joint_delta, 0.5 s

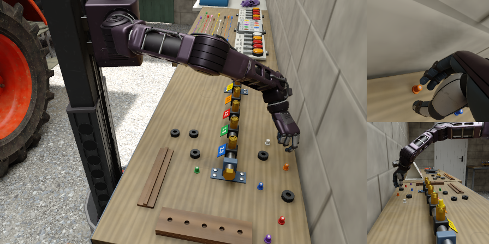R joints 97 44 -129 77 65 -67 112, 573 -365 912, -1 1 -100, 40 -92 -1, 25, tips 13 21 105, 20 58 106, 5 58 105, -8 34 55, -18 33 50. Torso joints 700. Base. Camera 189 -998 1495, 7 80 -60, 100 -9 0

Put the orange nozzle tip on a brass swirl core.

R455506543409504498469501t500500500i500500500m500500500l500500500 T498 B500500500
